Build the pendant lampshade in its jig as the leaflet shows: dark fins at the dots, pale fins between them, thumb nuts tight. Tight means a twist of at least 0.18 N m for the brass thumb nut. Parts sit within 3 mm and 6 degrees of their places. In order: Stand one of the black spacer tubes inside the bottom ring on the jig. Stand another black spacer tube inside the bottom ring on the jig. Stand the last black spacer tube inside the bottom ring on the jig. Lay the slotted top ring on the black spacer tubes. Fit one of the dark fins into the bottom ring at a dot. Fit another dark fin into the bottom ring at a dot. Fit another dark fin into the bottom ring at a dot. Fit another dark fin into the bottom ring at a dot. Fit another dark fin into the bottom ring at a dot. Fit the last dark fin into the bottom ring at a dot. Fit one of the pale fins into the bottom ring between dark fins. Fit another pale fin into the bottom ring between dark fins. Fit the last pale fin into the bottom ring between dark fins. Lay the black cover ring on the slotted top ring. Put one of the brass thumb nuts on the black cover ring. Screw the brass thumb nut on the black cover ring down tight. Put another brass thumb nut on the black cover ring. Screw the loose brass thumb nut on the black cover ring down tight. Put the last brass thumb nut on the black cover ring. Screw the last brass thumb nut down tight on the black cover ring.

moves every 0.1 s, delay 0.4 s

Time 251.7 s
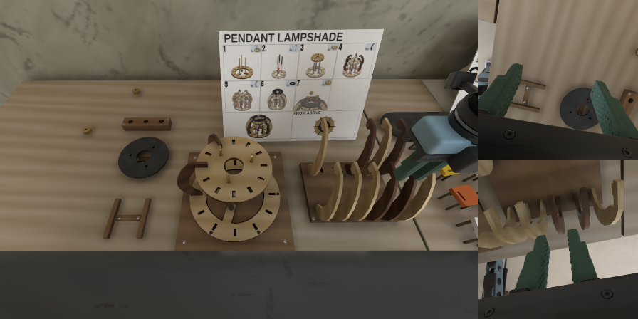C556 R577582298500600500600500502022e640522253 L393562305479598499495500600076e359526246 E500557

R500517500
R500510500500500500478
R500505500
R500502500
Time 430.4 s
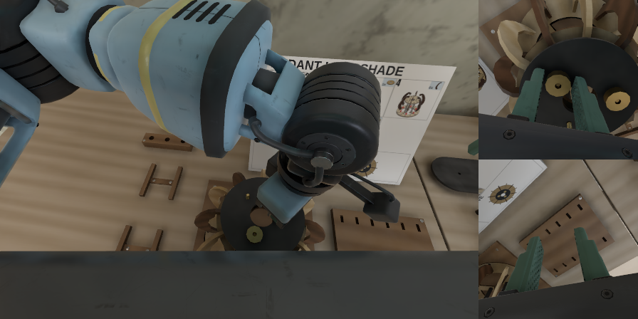C556 R605570301500600500583500445036e646533238 L520584282500600500428500431032e446524303 E500557

L500500500500521500500
L500500500500545500500
L500500500500556500500
L500500500500558500500e501503500
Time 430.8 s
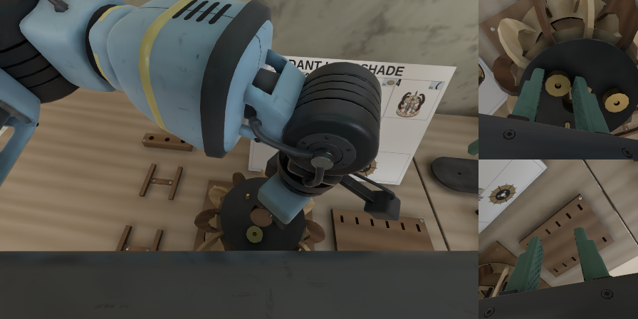C556 R605570301500600500583500445036e646533238 L520584282500600500430500429024e446523303 E500557

L500500500500558500500
L500500500499558500500
L500500500499558500500
L500500500500559499500
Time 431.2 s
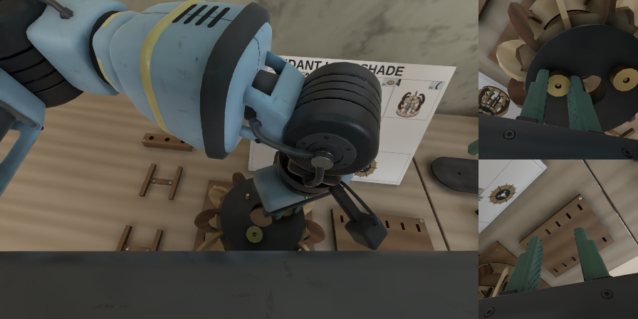C556 R605570301500600500583500445036e646533238 L520584282500600500401500488022e446526304 E500557

L500500500499558499500
L500500500499558499500
L500500500499559499500
L500500500499558499500
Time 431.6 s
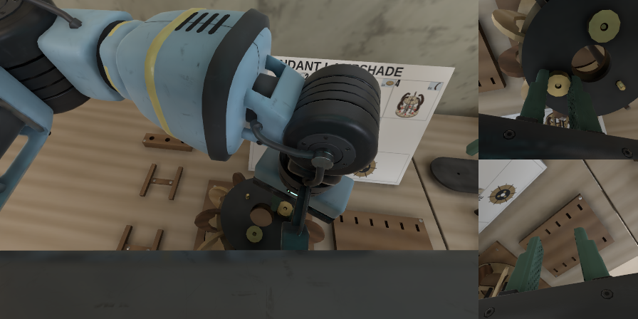C556 R605571301500600500583500445036e646533238 L520584282500600500428499569022e446529304 E500557

L500500500499558499500
L500500500499559499500
L500500500499558499500
L500500500500556499500
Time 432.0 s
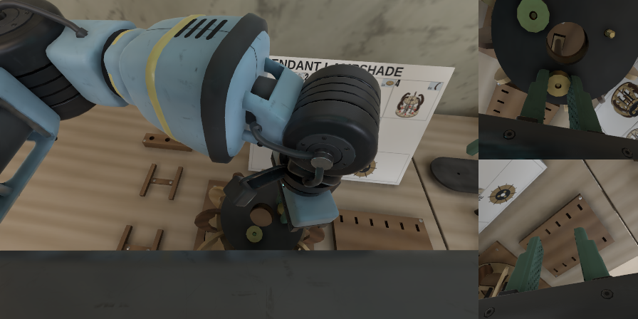C556 R605571301500600500583500445036e646533238 L520584282500600500508500600022e446532304 E500557

L500500500500546499500
L500500500500535500500
L500500500500530500500
L500500500500528500500
